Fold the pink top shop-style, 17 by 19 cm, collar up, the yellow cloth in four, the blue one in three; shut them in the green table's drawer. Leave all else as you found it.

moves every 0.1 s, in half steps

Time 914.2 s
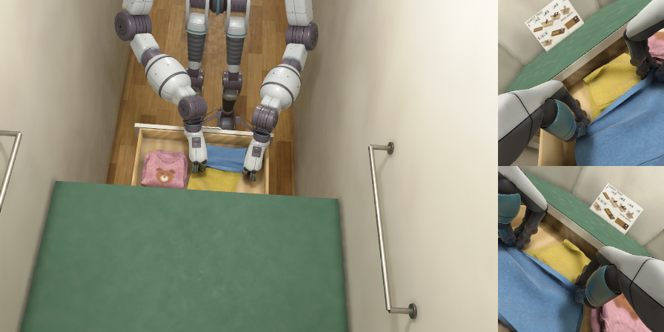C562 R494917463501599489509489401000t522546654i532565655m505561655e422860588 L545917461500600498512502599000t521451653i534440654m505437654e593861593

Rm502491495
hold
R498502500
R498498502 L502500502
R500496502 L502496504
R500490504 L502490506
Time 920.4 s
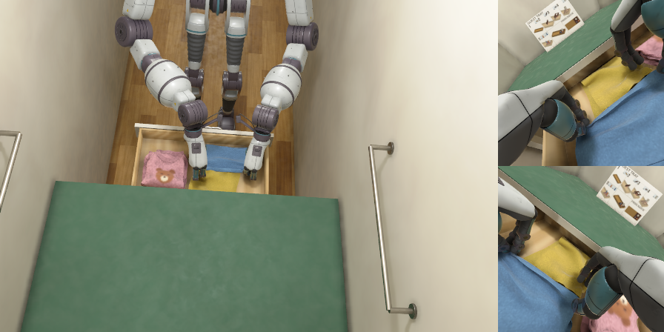C562 R493910460499600508508508401038t521529653i530587654m506587655e425855576 L545915461500600498512502599000t521451653i533440654m505437654e594861593

R498468496498500500500
R500470494
R498478496
R498480496
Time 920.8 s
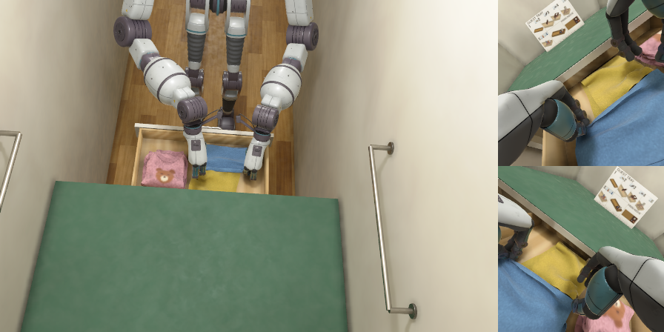C562 R493903459499600507508507401038t521529653i530587654m506587655e424854574 L545915461500600498512502599000t521451653i533440654m505437654e594861593

R500488496
Re494496496
R500500500
hold
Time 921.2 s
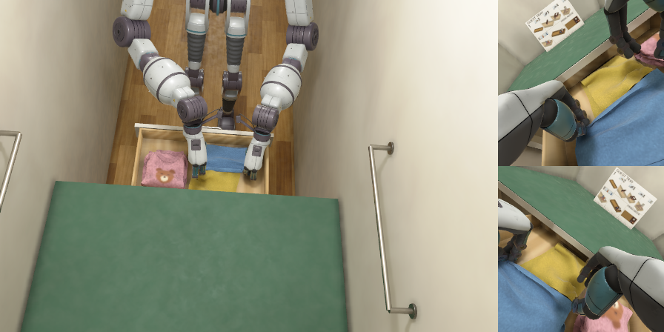C562 R493902459499600507508507401038t521529653i530587654m506587655e423854573 L545916461500600498512502599000t521451653i533440654m505437654e594861593

R500500502498500500500t500501500m500498500
R502502504494500500500t500504500i500496500m500495500
R502502506490500498500
R502502508488500498500t500504500
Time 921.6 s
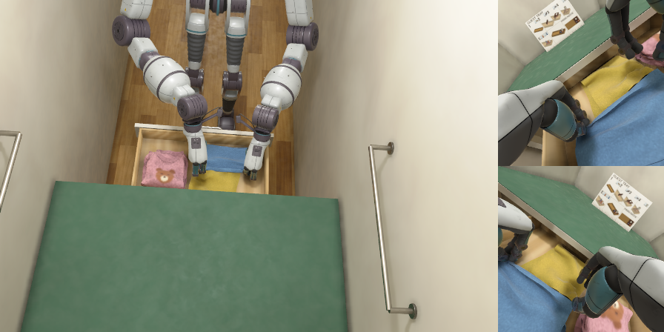C562 R493902459500600502508502400031t522532653i530584654m506583655e422855576 L545916461500600498512502599000t521451653i533440654m505437654e594861593

R502504508486500499500t500501500i499500500
R502508510484500499500t500506499i500497499m500498499
R504510510484498497500t500501500i500499500m500501500
R504512512482498497500t500502500m500499500
